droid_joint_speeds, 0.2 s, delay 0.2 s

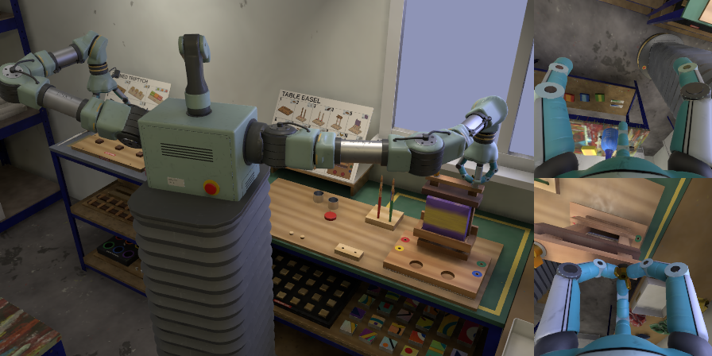R joints 83 88 -73 61 -135 120 -129, 324 -735 314, 2 0 -100, -48 -88 -1, 10, tips 0 -14 132, 12 7 132, -10 5 132. L joints 37 113 -18 125 -102 118 -75, 243 459 441, 0 0 -100, 48 -88 0, 142, tips 0 82 147, 71 -41 147, -71 -41 147. Torso joints 466. Base. Camera -1136 -600 1131, 81 29 -50, 32 -95 -3

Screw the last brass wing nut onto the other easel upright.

[0.02, 0.00, 0.01, -0.01, -0.04, 0.04, -0.03, 1.00, 0.000, 0.000, 0.000, 0.000, 0.000, 0.000, 0.000, 0.000, 0.000, 0.00, 0.00, 0.00, 0.00, 0.00, 0.00, 0.00, 0.00, 0.000, 0.000, 0.000, 0.000, 0.000, 0.000, 0.000, 0.000, 0.000, 0.000, 0.000, 0.000, 0.00]
